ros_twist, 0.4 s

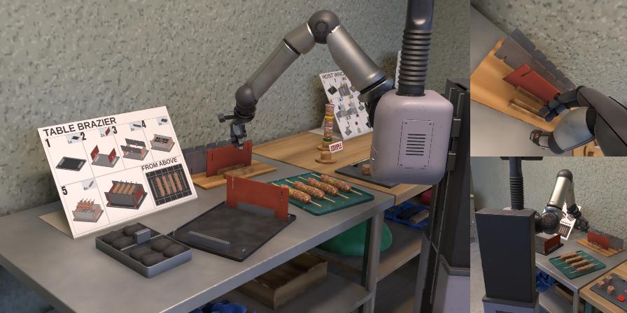R 485 -338 141, -11 -2 -99, 35 -94 -1, 22, tips 12 22 104, 20 56 106, 5 57 105, -9 34 55. Base. Camera 375 1358 641, 7 -95 -30, -100 -8 2

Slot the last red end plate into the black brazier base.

twist: {linear: {x: 0.065, y: -0.209, z: -0.009}, angular: {x: 0.08, y: -0.16, z: 0.75}}
gripper: {position: 0.022}
thumb: {thumb_x: 0.000, thumb_y: 0.000, thumb_z: 0.000}
index: {index_x: 0.000, index_y: 0.000, index_z: 0.000}
middle: {middle_x: 0.000, middle_y: 0.000, middle_z: 0.000}
ring: {ring_x: 0.000, ring_y: 0.000, ring_z: 0.000}
cmd_vel: {linear: {x: 0.000, y: 0.000}, angular: {z: 0.000}}
